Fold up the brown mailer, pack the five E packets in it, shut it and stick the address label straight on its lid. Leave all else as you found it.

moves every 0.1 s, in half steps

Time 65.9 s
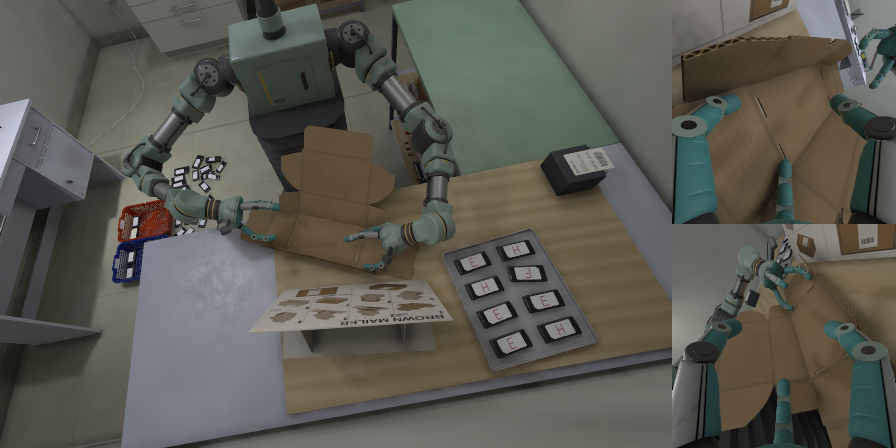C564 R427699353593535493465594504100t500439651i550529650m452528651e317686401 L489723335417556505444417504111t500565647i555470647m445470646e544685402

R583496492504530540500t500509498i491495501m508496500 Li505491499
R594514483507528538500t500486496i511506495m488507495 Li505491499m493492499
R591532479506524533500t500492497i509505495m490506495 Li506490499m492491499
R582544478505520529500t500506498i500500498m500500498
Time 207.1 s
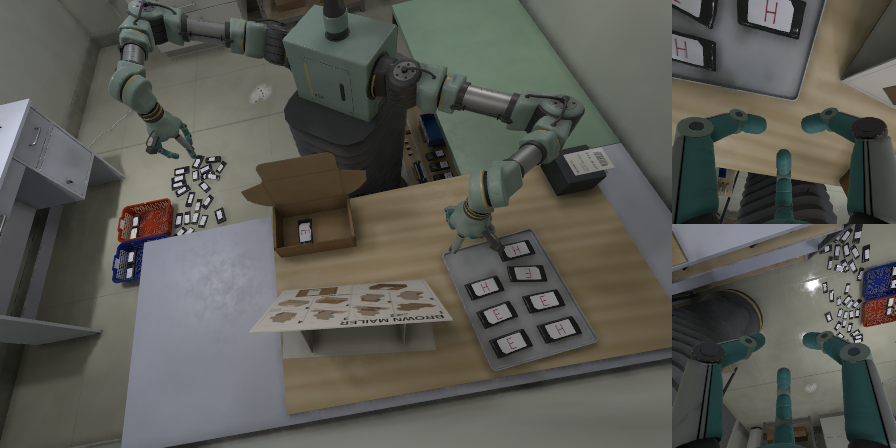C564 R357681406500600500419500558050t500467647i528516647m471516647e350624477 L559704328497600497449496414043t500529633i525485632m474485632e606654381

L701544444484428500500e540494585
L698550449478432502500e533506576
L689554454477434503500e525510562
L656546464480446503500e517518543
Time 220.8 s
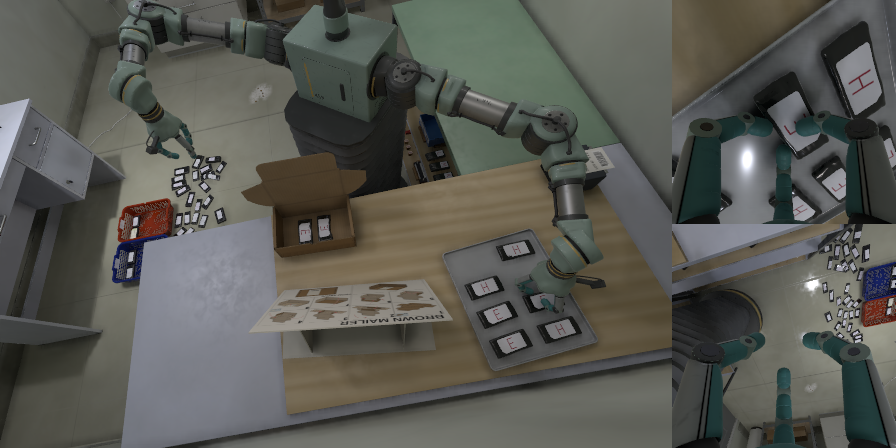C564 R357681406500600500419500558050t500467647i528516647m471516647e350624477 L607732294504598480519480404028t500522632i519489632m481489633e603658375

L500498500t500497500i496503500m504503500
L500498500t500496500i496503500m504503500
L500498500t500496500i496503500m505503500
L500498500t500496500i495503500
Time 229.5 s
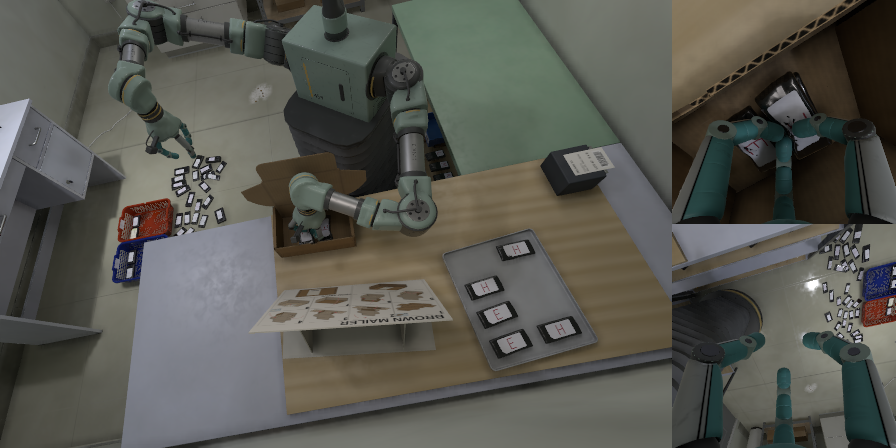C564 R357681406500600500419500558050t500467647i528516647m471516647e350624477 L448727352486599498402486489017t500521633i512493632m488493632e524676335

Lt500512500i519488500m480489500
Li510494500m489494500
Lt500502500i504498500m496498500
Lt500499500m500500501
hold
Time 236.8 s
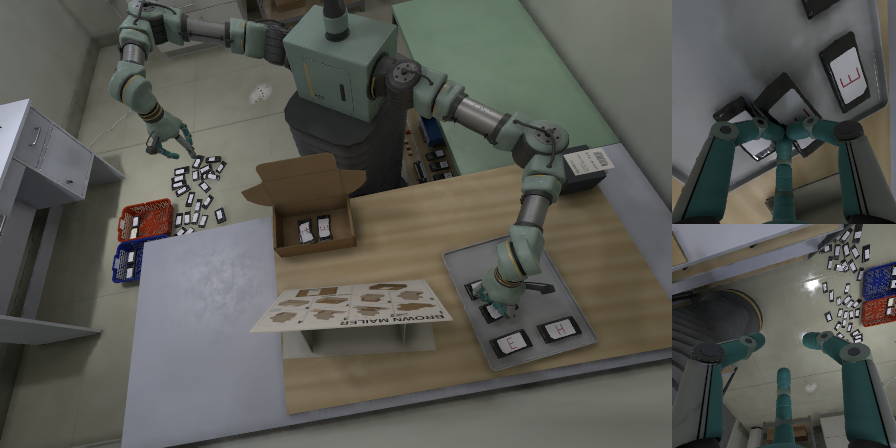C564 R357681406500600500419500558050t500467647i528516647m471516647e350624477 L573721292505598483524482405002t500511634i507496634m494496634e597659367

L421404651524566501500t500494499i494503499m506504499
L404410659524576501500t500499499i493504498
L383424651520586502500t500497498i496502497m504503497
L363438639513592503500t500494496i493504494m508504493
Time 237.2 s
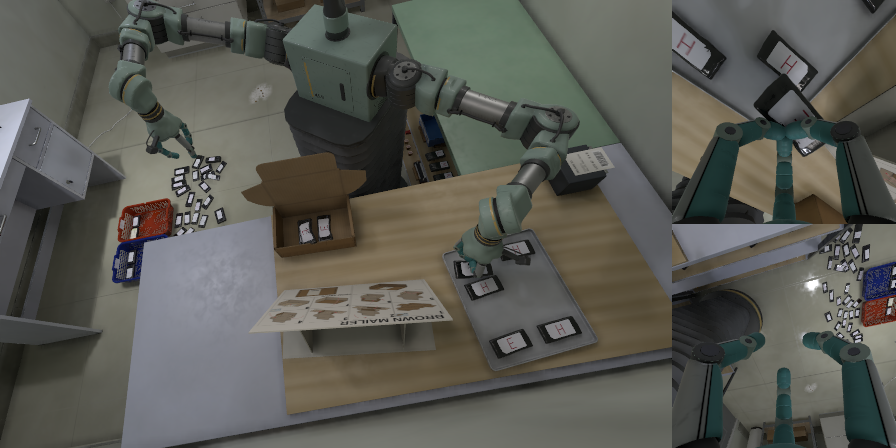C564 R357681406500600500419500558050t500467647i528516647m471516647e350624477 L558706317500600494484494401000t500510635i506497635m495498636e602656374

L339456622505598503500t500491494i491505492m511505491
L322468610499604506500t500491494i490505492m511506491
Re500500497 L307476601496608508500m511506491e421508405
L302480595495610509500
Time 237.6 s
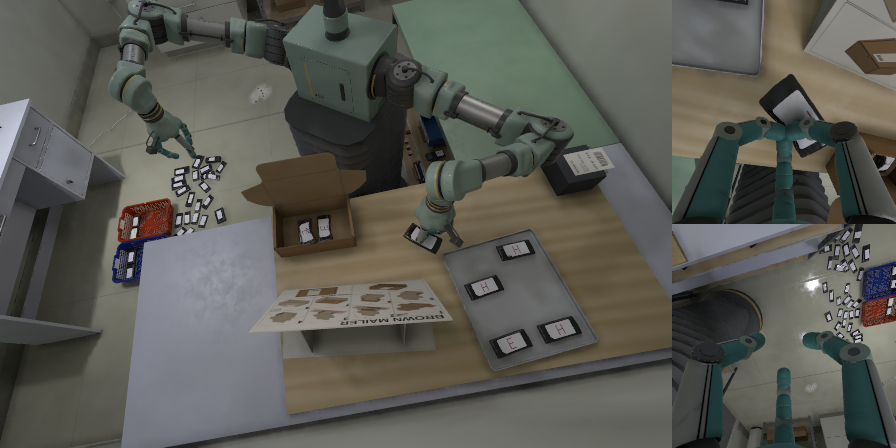C564 R357681406500600500419500558050t500467647i528516647m471516647e350624477 L530700335495600496433493426000t500509634i506498634m495498635e596657366

L298482590495606509500
L296486585495598509500
L293492571496578508500
L291500555498558507500
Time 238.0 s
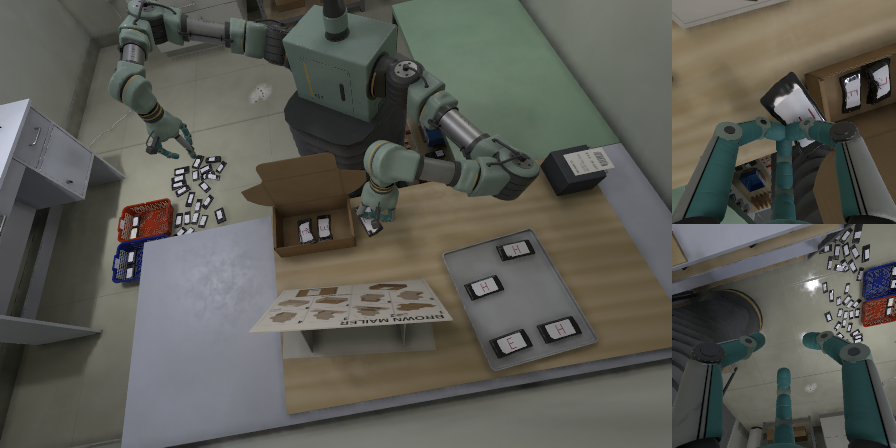C564 R357681406500600500419500558050t500467647i528516647m471516647e350624477 L496698349489599497404488474000t500509634i506498634m496498635e570658345

L293512536499536506500
L306528520
L342554511
L388580508
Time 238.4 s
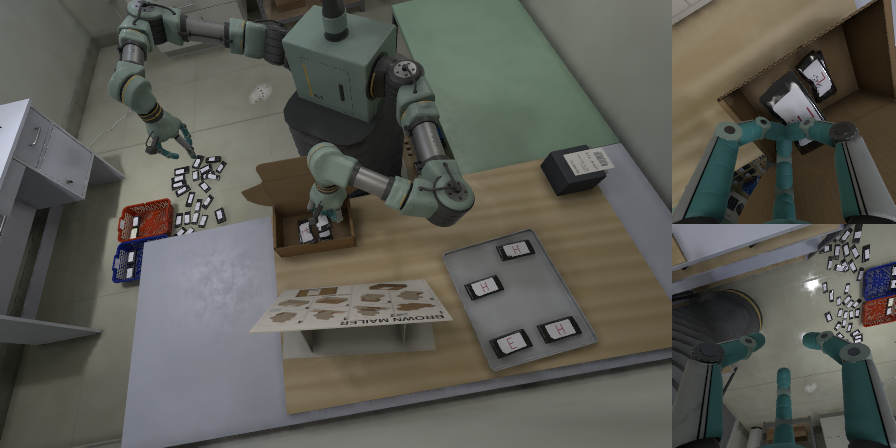C564 R357681406500600500419500558050t500467647i528516647m471516647e350624477 L464702353487599499401487489000t500509634i506498634m496498635e537660334

L440602505
L481612502
L520598502
L542576505498500501500
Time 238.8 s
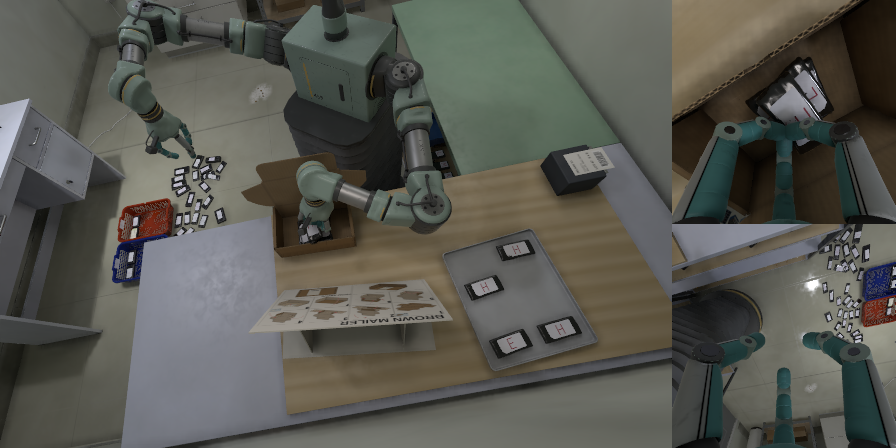C564 R357681406500600500419500558050t500467647i528516647m471516647e350624477 L457719353487599499401487489000t500509634i506498634m496498635e531671335

L546552506
L539536507
L524520504
hold
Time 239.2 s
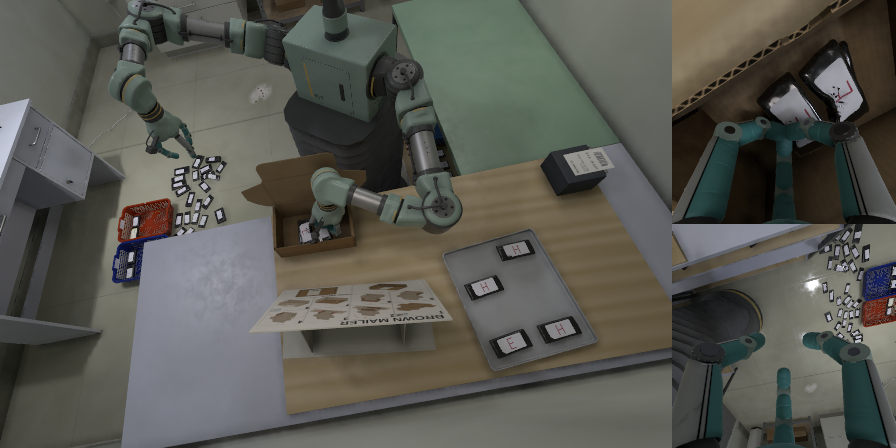C564 R357681406500600500419500558050t500467647i528516647m471516647e350624477 L463727354486599498402486489000t500508634i506498634m496498635e538675336

hold
hold
hold
hold
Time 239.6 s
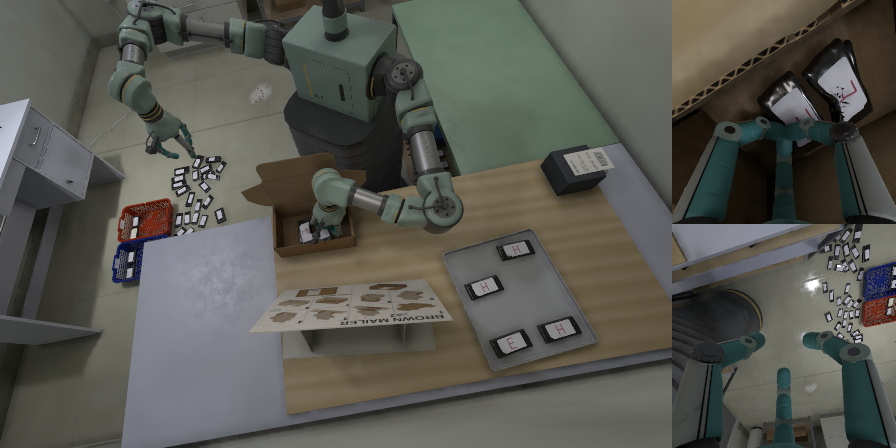C564 R357681406500600500419500558050t500467647i528516647m471516647e350624477 L463727354486599498402486489000t500508634i506498634m496498635e539676336

hold
L504498502
L506498501
hold
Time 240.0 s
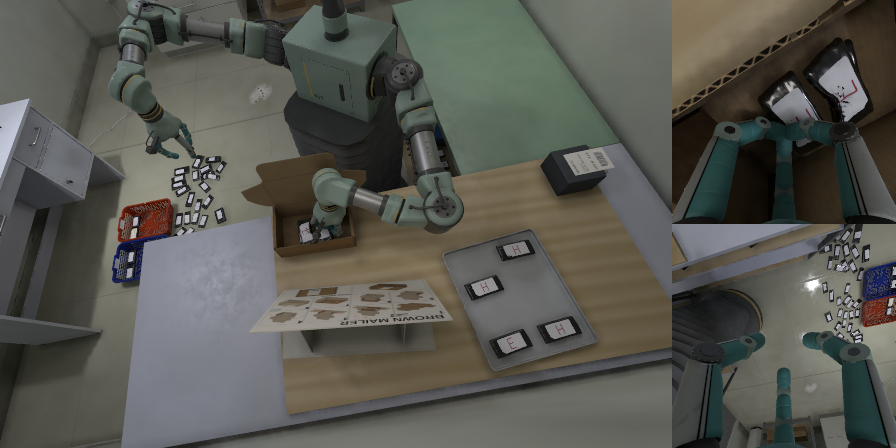C564 R357681406500600500419500558050t500467647i528516647m471516647e350624477 L464727354486599498402486489000t500508634i506498634m496498635e539676336

hold
hold
hold
hold
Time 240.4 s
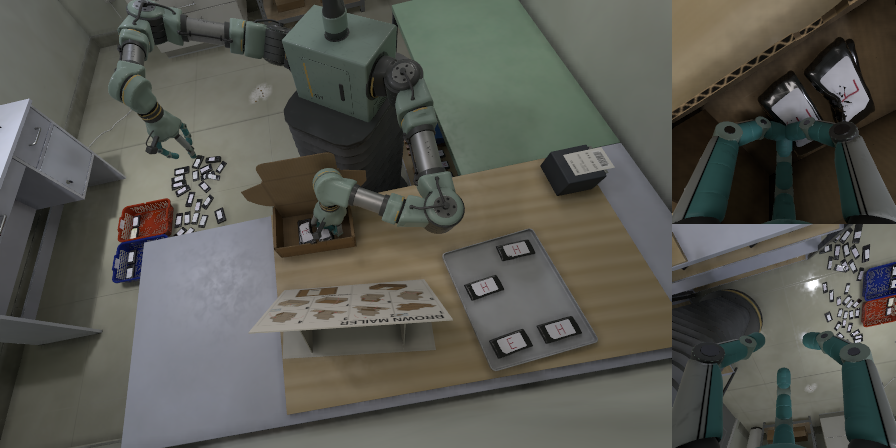C564 R357681406500600500419500558050t500467647i528516647m471516647e350624477 L464727354486599498402486489000t500508634i506498634m496498635e539676336

hold
hold
hold
Lt500498496i495501495m504502494
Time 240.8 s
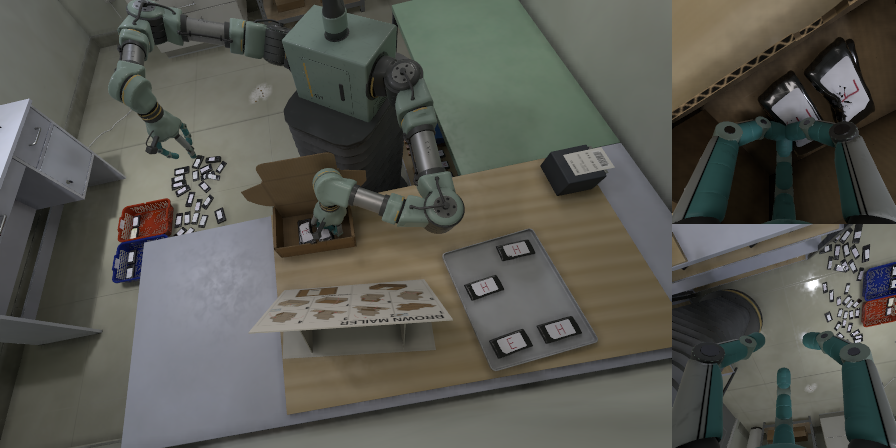C564 R357681406500600500419500558050t500467647i528516647m471516647e350624477 L464727354486599498402486489000t500508634i506498634m496498635e539676336

Lt500509498i508494497m491495497
Lt500519500i517488499m481489498
Lt500520501i519488500m479488499
Lt500516501m485491500
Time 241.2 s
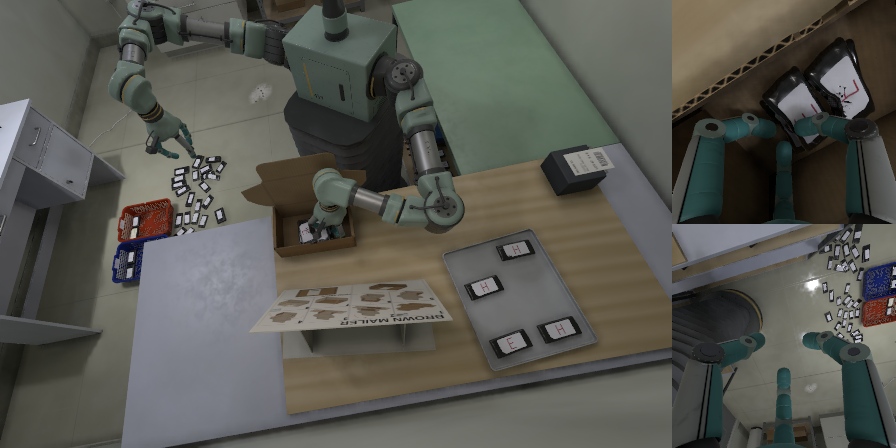C564 R357681406500600500419500558050t500467647i528516647m471516647e350624477 L464727354486599498402486489030t500525634i519489632m481489632e539676336

Lt500505500m493496500
Lt500500499i502499500
hold
hold
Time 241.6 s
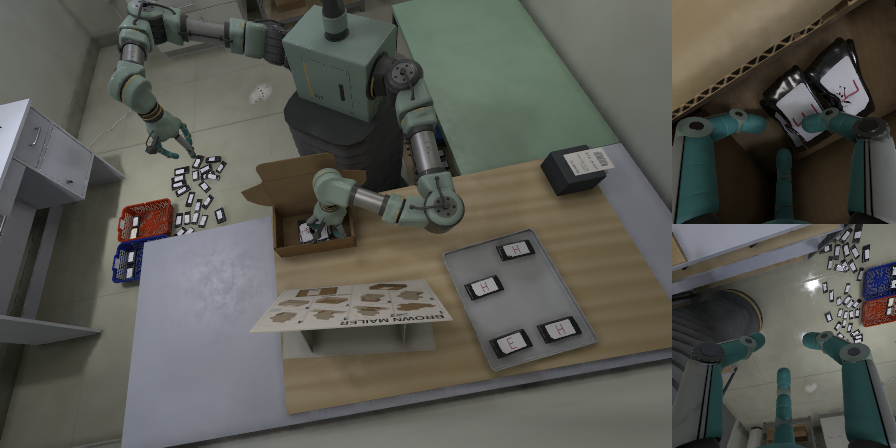C564 R357681406500600500419500558050t500467647i528516647m471516647e350624477 L464727354486599498402486489043t500529633i525485632m475485632e539676336

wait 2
L501496502
L504476499
L511448494
L523398494
L542360495
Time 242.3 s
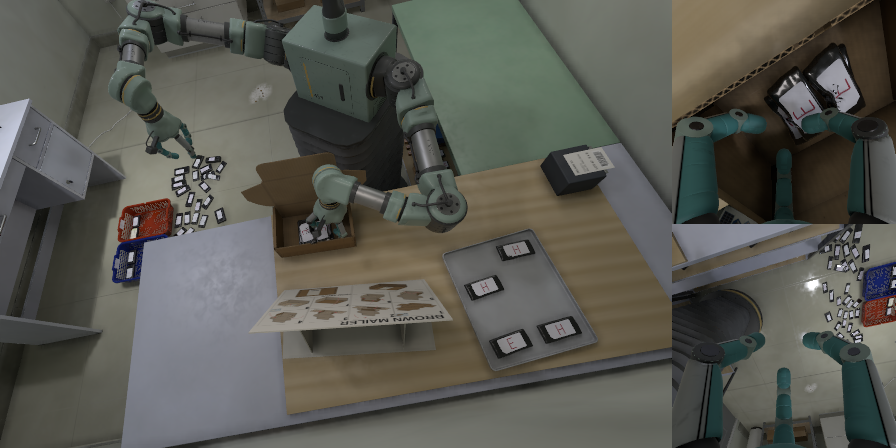C564 R357681406500600500419500558050t500467647i528516647m471516647e350624477 L465720353486599498402486489043t500529633i525485632m475485632e541671336

L593360494500498500500
L646388490502494499500
L691432480503476497500
L713462465505454496500
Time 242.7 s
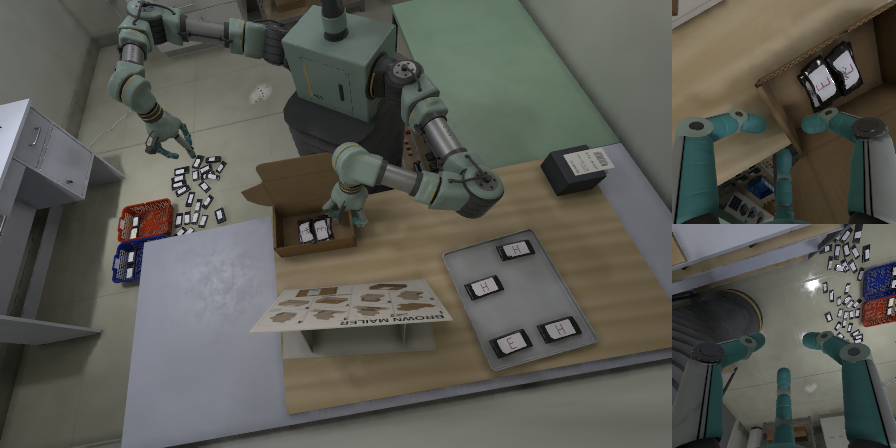C564 R357681406500600500419500558050t500467647i528516647m471516647e350624477 L485700351486599498402486485043t500529633i525485632m475485632e560659340

L719488447507426492500
L718502435510404490500
L716510427510392490500
L715512422508386488500
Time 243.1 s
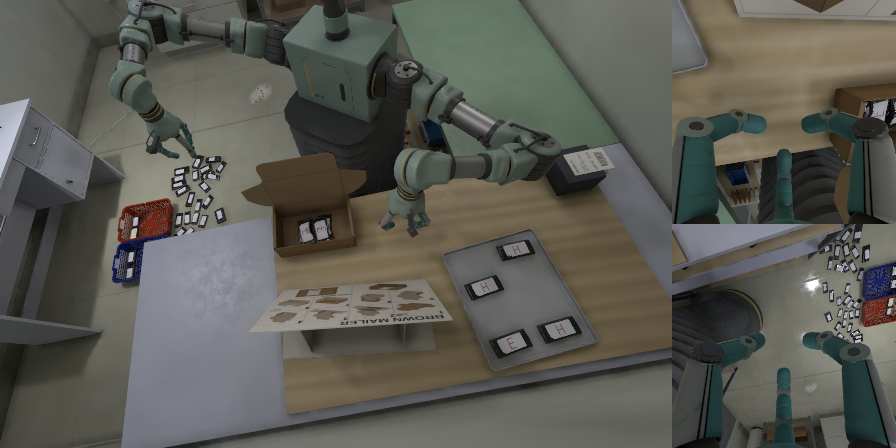C564 R357681406500600500419500558050t500467647i528516647m471516647e350624477 L521700341491600497420491441043t500529633i525485632m475485632e592657362

L706516411507390489500
L692520397504396489500
L667528373497408493500
L646534349492418493500
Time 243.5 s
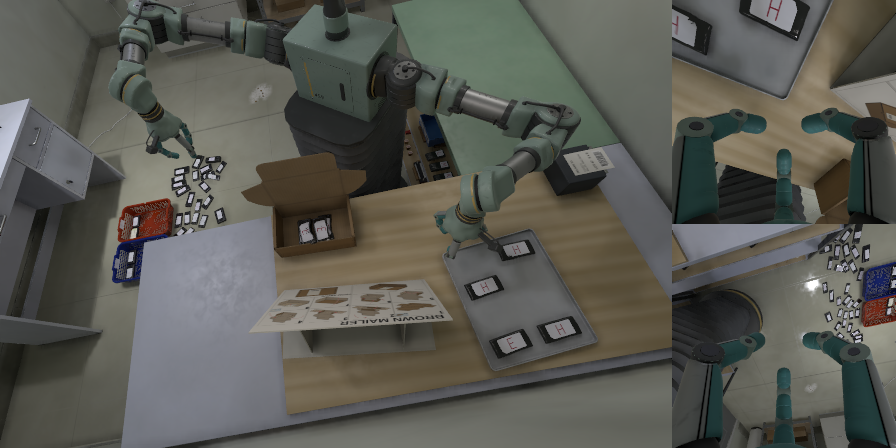C564 R357681406500600500419500558050t500467647i528516647m471516647e350624477 L553703324497600497467496406043t500529633i525485632m475485632e603656376

L621542325486428496500
L602546310482436497500
L583546316479446496500
L568542330479454496500
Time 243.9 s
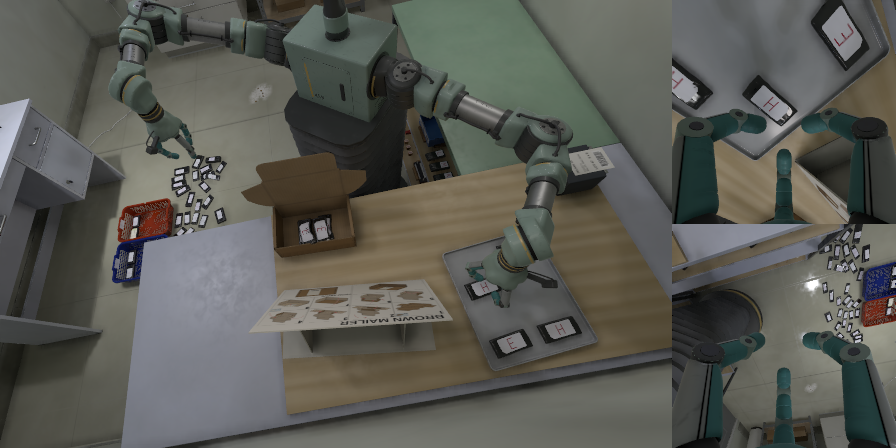C564 R357681406500600500419500558050t500467647i528516647m471516647e350624477 L572710294500599489505489401043t500529633i525485632m475485632e596658366

L557536354481460495500e416518411
L545528384485468497500e417516426
L532518418489476496500e428510440
L516510453
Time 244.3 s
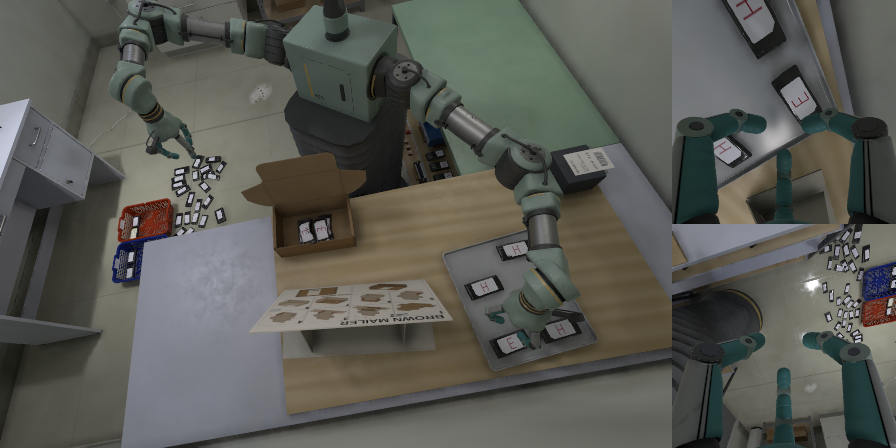C564 R357681406500600500419500558050t500467647i528516647m471516647e350624477 L580715273504598482525482405043t500529633i525485632m475485632e583661354

L507504479495494497500
hold
hold
hold
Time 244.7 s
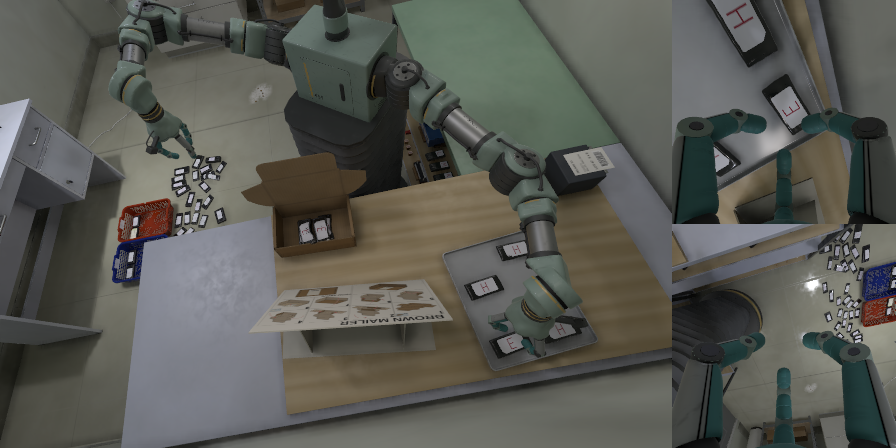C564 R357681406500600500419500558050t500467647i528516647m471516647e350624477 L581716270505598480527479406043t500529633i525485632m475485632e581662352

hold
hold
L497496503
L494496502
hold
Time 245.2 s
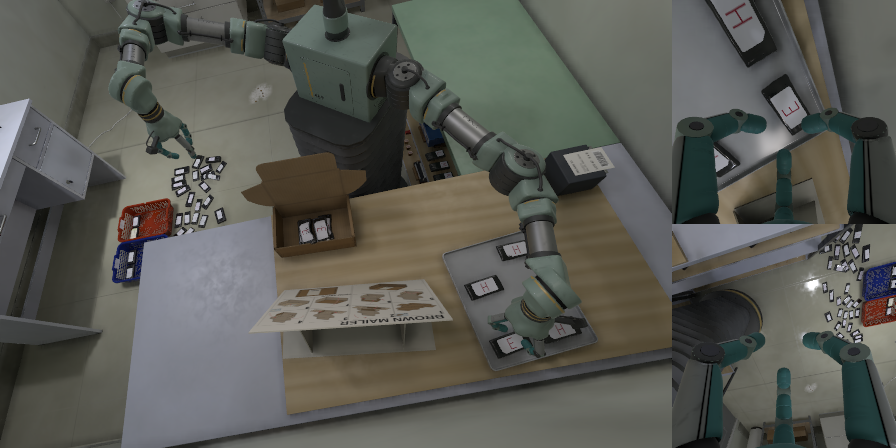C564 R357681406500600500419500558050t500467647i528516647m471516647e350624477 L581716269505598480527479406043t500529633i525485632m475485632e581662352

hold
hold
L497516503500498500500
L496538501
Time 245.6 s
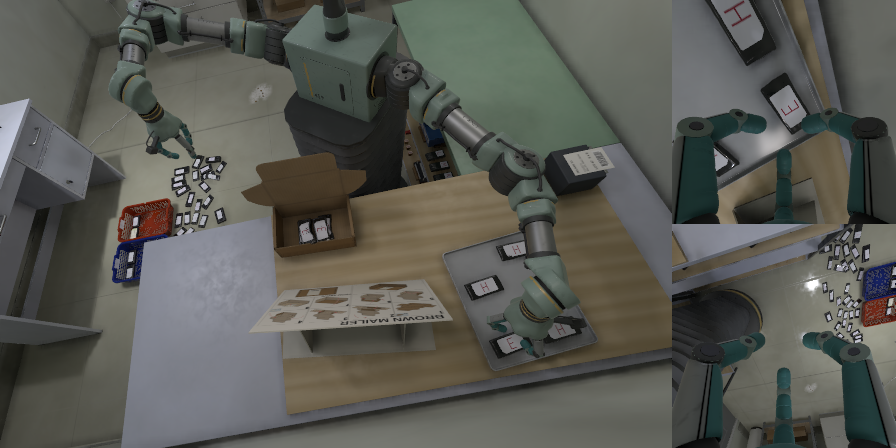C564 R357681406500600500419500558050t500467647i528516647m471516647e350624477 L581717269505598480527479406043t500529633i525485632m475485632e581662352

L494564499500496500500
L496574498500494500500
L497564500
L497546503
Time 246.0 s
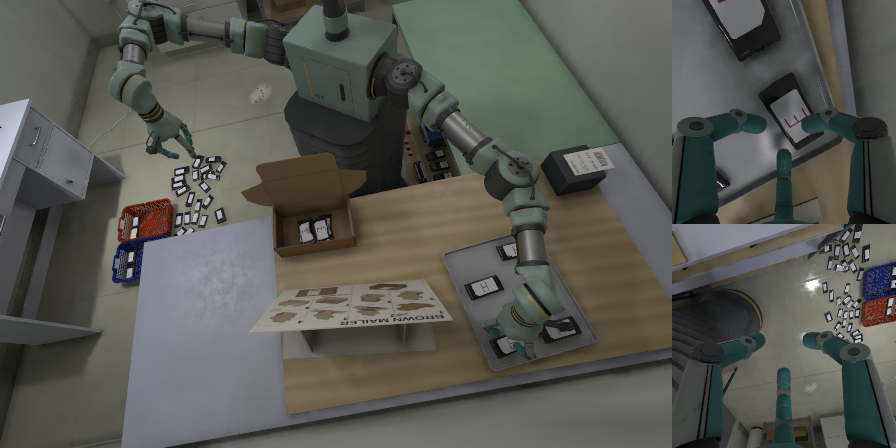C564 R357681406500600500419500558050t500467647i528516647m471516647e350624477 L580728269506598481530480407043t500529633i525485632m475485632e579666351

L498522504
hold
hold
hold
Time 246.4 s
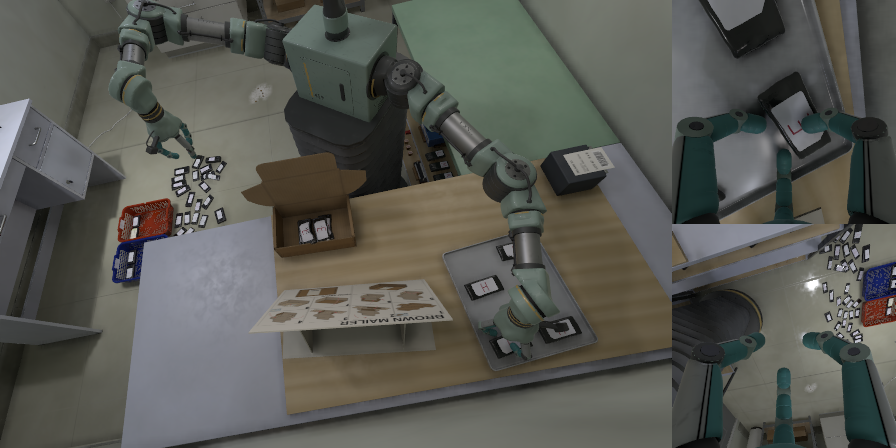C564 R357681406500600500419500558050t500467647i528516647m471516647e350624477 L580731269506598480530479407043t500529633i525485632m475485632e579668351

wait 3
L501496504
hold
hold
Lt500494500i496502500m504502501
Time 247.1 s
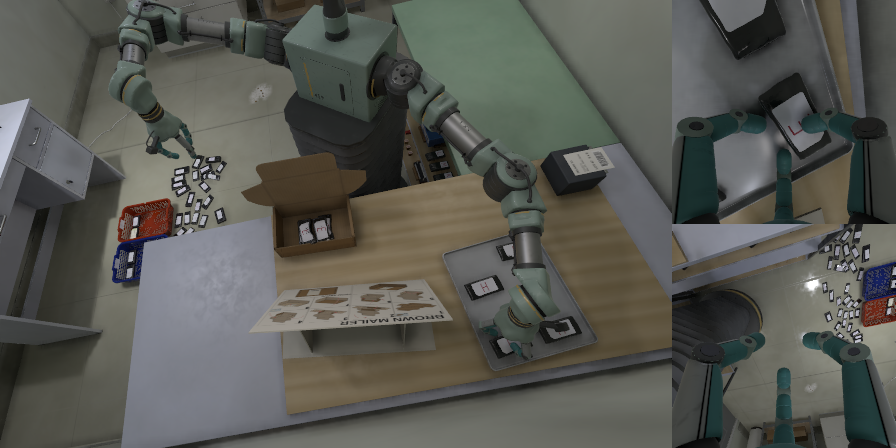C564 R357681406500600500419500558050t500467647i528516647m471516647e350624477 L580731269506598480530479407043t500529633i525485632m475485632e579668351

L501496502
L500496500t500495500i496502500m504502500
Lt500497500i496502500m505503500
L500498500i496503500m505503500
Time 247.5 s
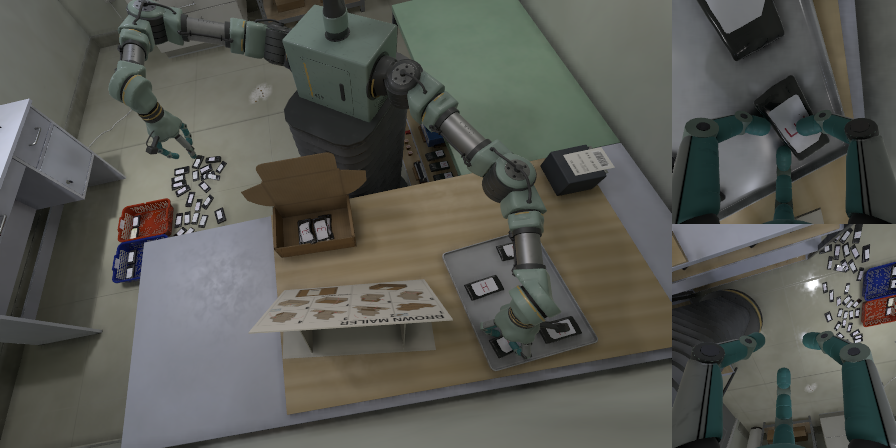C564 R357681406500600500419500558050t500467647i528516647m471516647e350624477 L580731268506598480530479407031t500523633i521488633m480488633e578668351

L500498500t500497500i496503500
Lt500497500i496503500m505503500
L500496500t500496500i496503500m505503500
L500498500t500496500i496503500
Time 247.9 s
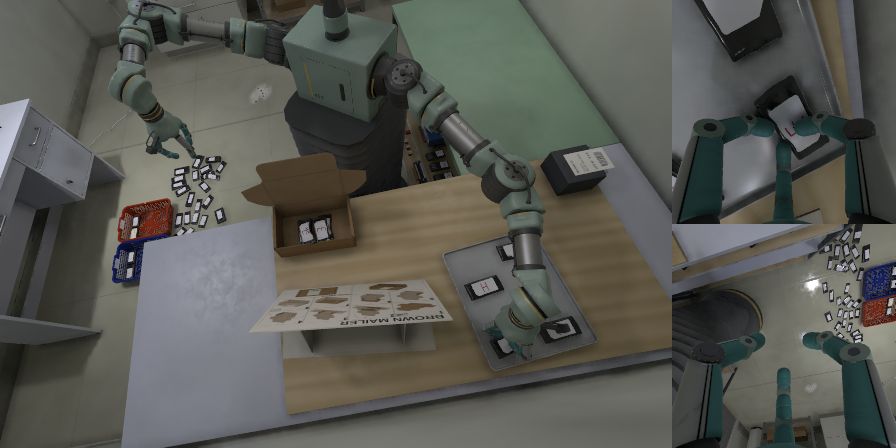C564 R357681406500600500419500558050t500467647i528516647m471516647e350624477 L580731268506598480530479407023t500521634i517490633m484490634e578668350

L500498500t500495499i495503499m505504499
L500498500t500495499i495503499m505504499
L500494500t500495499i495503499m505504499
L500484503t500500499i495503500m506504499
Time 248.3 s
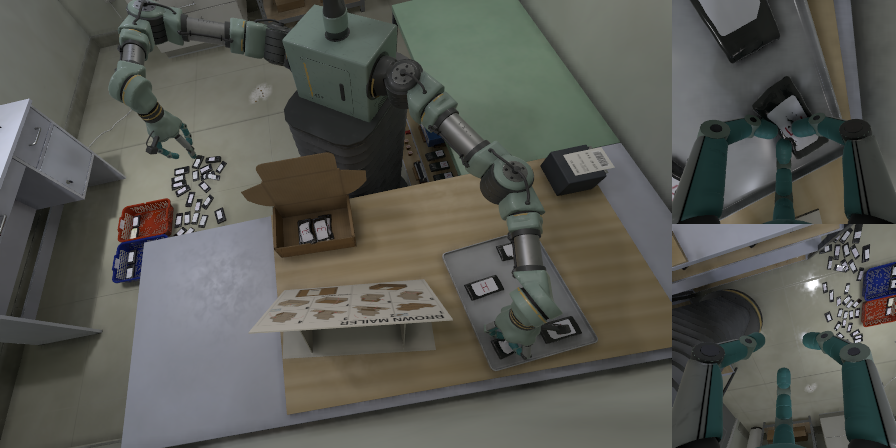C564 R357681406500600500419500558050t500467647i528516647m471516647e350624477 L580731267506598480530479407015t500517634i513492633m488493634e577668350

L498468507i495504500
L493446523500506500500i495504499m506503499
L482430545503512500500i494504499m505503499
L470426583508522501500i494503499m505503499
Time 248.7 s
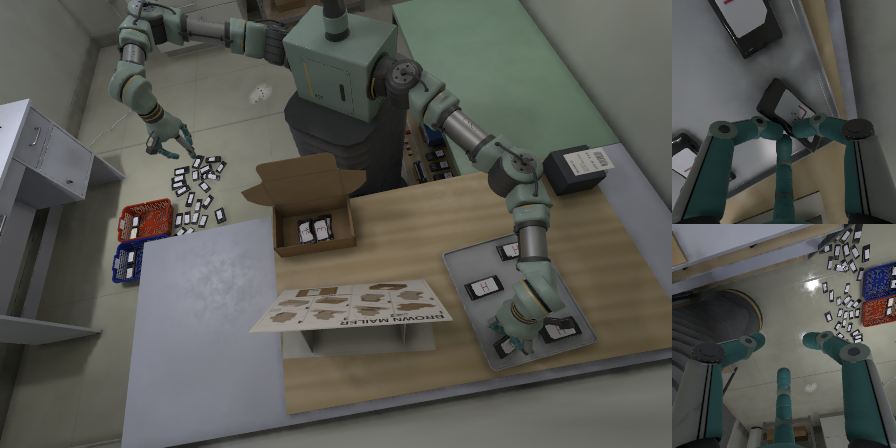C564 R357681406500600500419500558050t500467647i528516647m471516647e350624477 L579723271505598481526480406007t500519633i508496633m494497633e581665352

L456430618513530500500i494503499m505503499
L444432648517538502500i494503499m505502499
L435432671520546502500i494503499m506502499
L423430682521554501500t500497499i496501497m504501497
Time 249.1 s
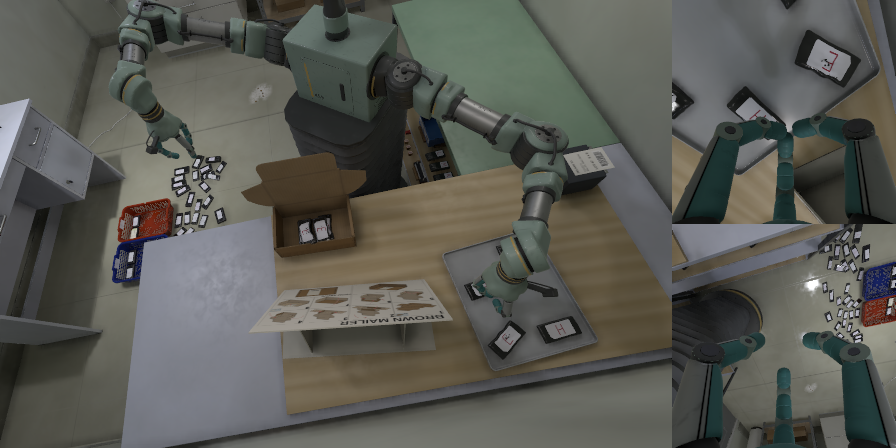C564 R357681406500600500419500558050t500467647i528516647m471516647e350624477 L569712295502599488505488401005t500519633i506498635m494499635e595659365

L410434682520560502500t500494498i493503494m507502495
L390440670517568502500t500494500i497500497m502499498
L369450654511578504500t500495501
L347460636507588505500t500496501i498499498m501498499
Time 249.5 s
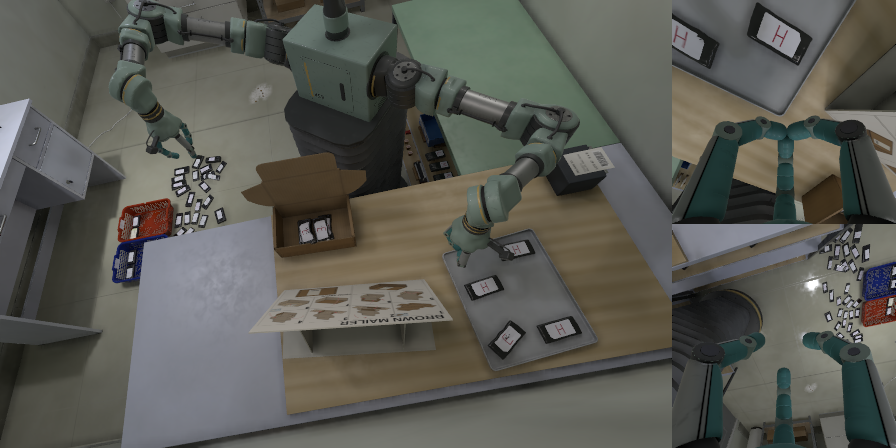C564 R357681406500600500419500558050t500467647i528516647m471516647e350624477 L551703323498600496466495406001t500512633i507498634m494499634e602656374

L328468618501596507500t500495500i498500498
L312476605496604508500t500495500
Re500500497 L302478598495608509500t500495500e401510390
L297482592495604509500i498501498
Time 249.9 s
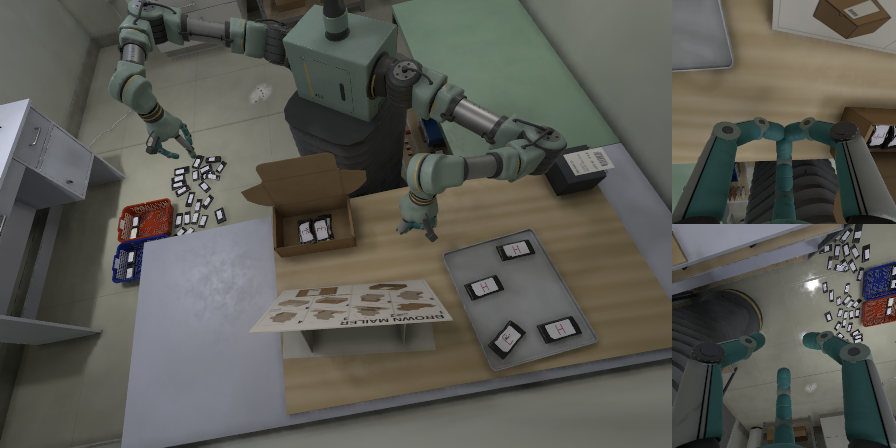C564 R357681406500600500419500558050t500467647i528516647m471516647e350624477 L520699340492600496420492441000t500508633i507496634m494496634e593658362

L295484583495596509500t500498498i495503496m504503497
L292488570495582509500t500498498m505503496
L288494555496564508500
L284502538497542505500
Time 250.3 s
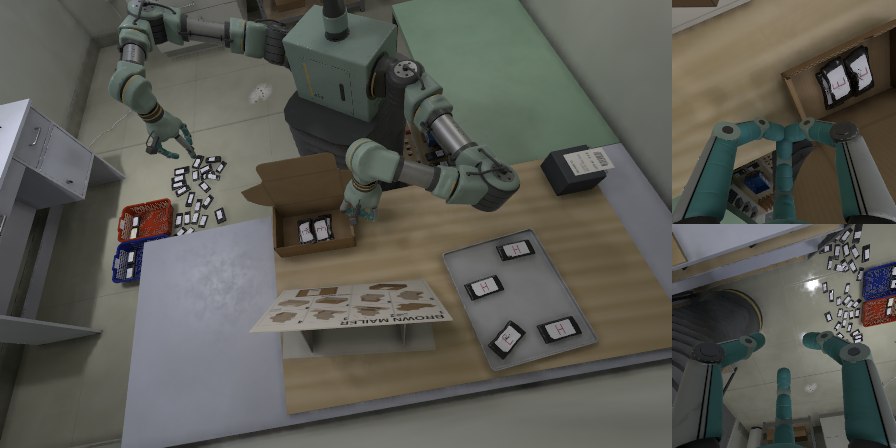C564 R357681406500600500419500558050t500467647i528516647m471516647e350624477 L485698351487599498402487482000t500508633i507497634m494497633e564658342

L284510522500524503500
L302526513m504503497
L336548506
L384574503
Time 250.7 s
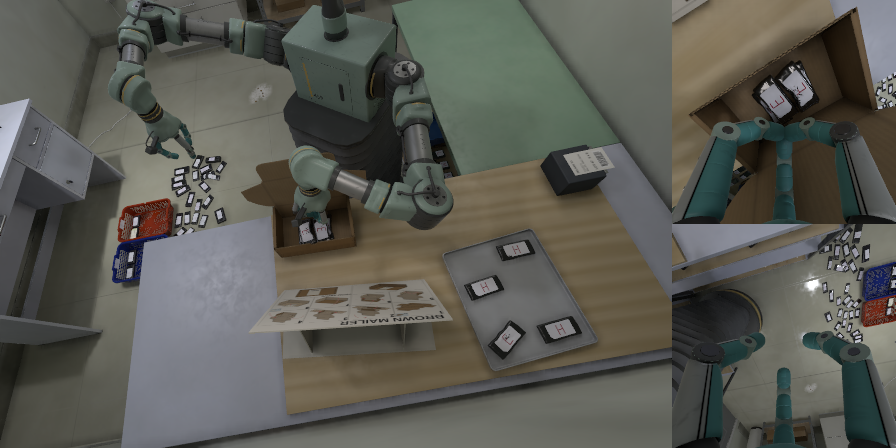C564 R357681406500600500419500558050t500467647i528516647m471516647e350623477 L454703353487599499401487490000t500508633i507497634m494497633e529660334

L440600502
L490602500
L530588502
L545562505
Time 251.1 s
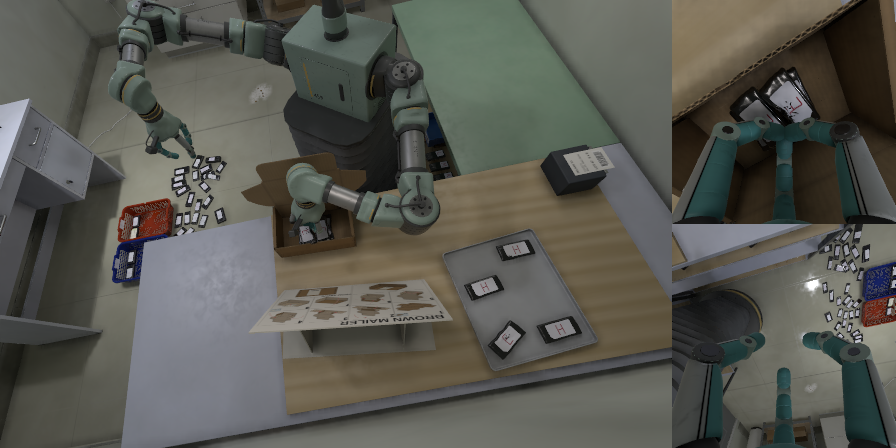C564 R357681406500600500419500558050t500467647i528516647m471516647e350624477 L451719353487599499401487489000t500508633i507497634m494497633e524670334

L545544505
L532528505498500501500t500498498
hold
Li496503497
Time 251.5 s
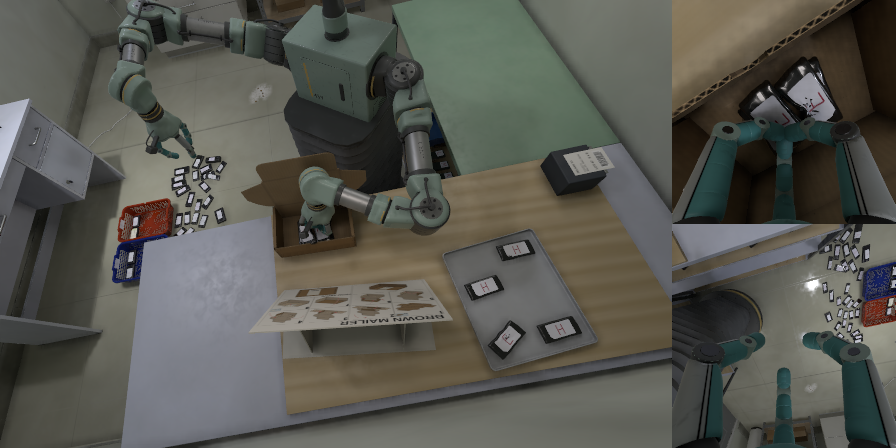C564 R357681406500600500419500558050t500467647i528516647m471516647e350624477 L456724353486599498402486489000t500508632i507497634m494497633e531674335

Lm503503497
Lt500498499
hold
hold
Lm503502497
L503498500
L504500499
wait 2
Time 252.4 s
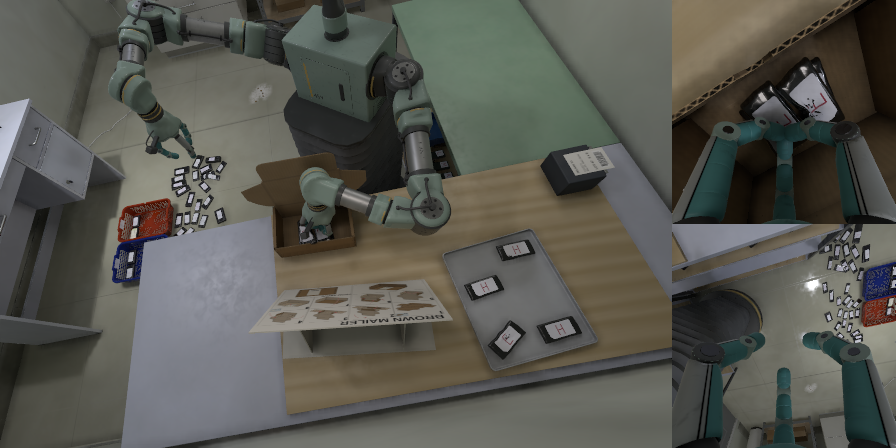C564 R357681406500600500419500558050t500467647i528516647m471516647e350624477 L456724353486599498402486489000t500509633i506497634m494497633e531674335

hold
L506474501t500499499i497502497
L513446500t500504500i503499498m497499499
L532402495t500514502i513493500m487493500
L559376494t500520502i520489500m480489500
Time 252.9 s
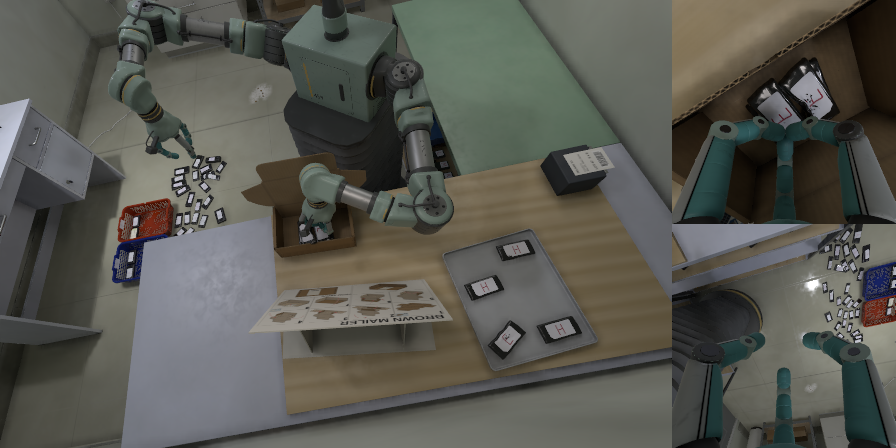C564 R357681406500600500419500558050t500467647i528516647m471516647e350624477 L458717353486599498402486489007t500513633i510496632m490496632e533670335

L609382495t500517501i517490500m483489500e597432509
L656410496502496499500t500509500e651452528
L690444491502484499500t500503499m496497500e689472553
L703466481503466497500t500500499i501499500
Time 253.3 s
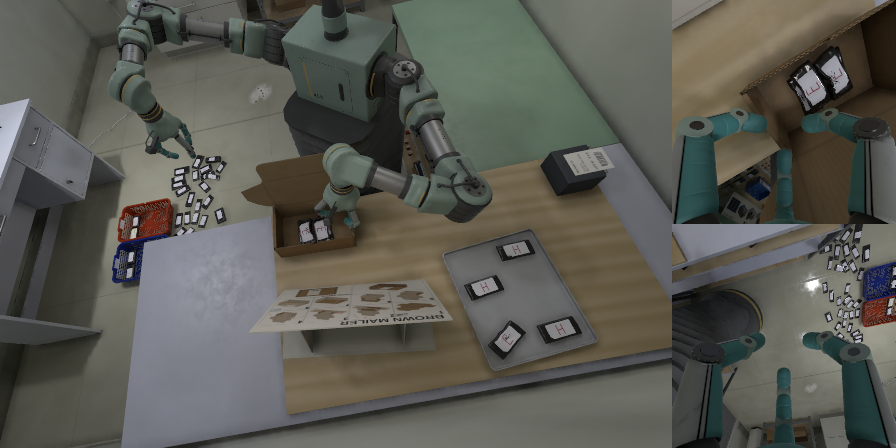C564 R357681406500600500419500558050t500467647i528516647m471516647e350623477 L479701351486599498402486487044t500530634i526486632m474486632e554660338

L701484466506438495500
L696496453508414494500t500499499
L691504444509396492500i499500500m501500500
L689508438510386490500
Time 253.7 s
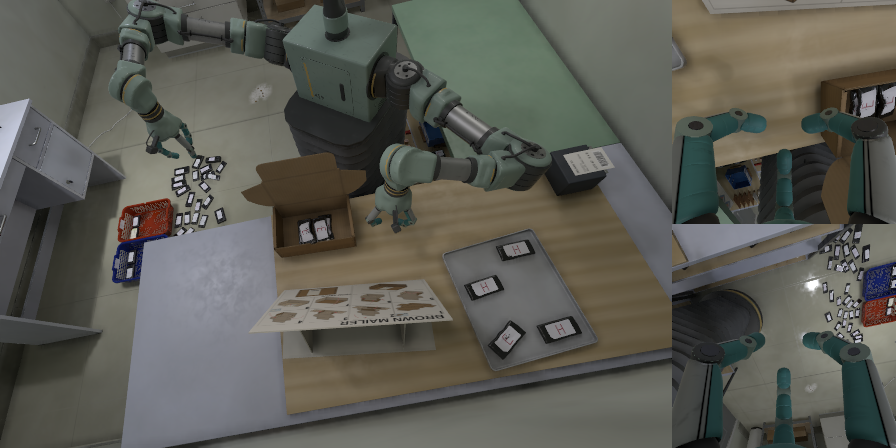C564 R357681406500600500419500558050t500467647i528516647m471516647e350624477 L512699344489599496416489447043t500529633i526486632m474486632e586658356

L686510435510382490500
L684510432510382490500
L673514418505386491500
L657520402501392492500
